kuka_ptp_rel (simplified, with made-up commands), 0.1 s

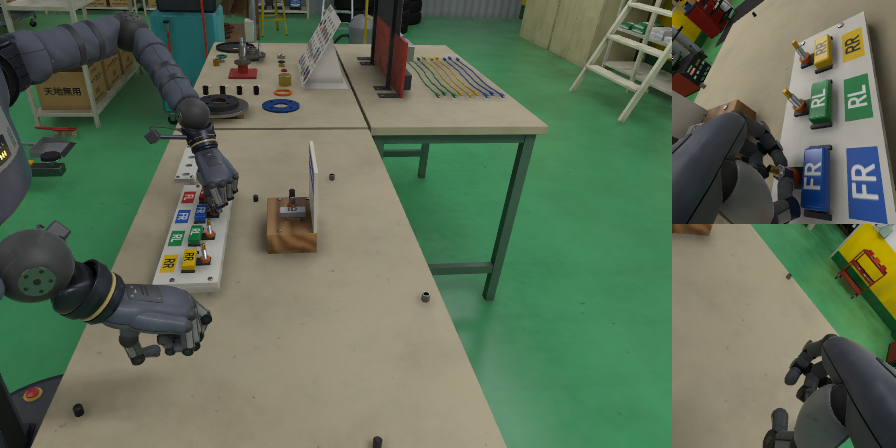R joints 95 107 -98 126 82 -47 6, 399 -419 124, 6 1 -100, 96 26 6, 15, tips 17 26 106, 17 68 108, 7 44 74, -10 40 66, -21 39 59. L joints 97 47 -120 113 89 -26 -6, 468 94 37, 2 -5 -100, -36 93 -5, 3, tips 17 -33 107, 19 -58 108, 6 -43 66, -10 -40 59, -21 -40 53. Torso joints 654. Base. Camera 474 -926 621, 22 82 -52, 97 -24 3

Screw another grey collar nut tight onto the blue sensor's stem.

R: PTP_REL {A1 0.00, A2 0.02, A3 0.00, A4 -0.06, A5 0.10, A6 0.02, A7 -0.12}
R: GRIP(14.3)
L: PTP_REL {A1 -3.23, A2 0.00, A3 4.47, A4 -2.32, A5 5.46, A6 -4.54, A7 -10.01}
L: GRIP(0.0)
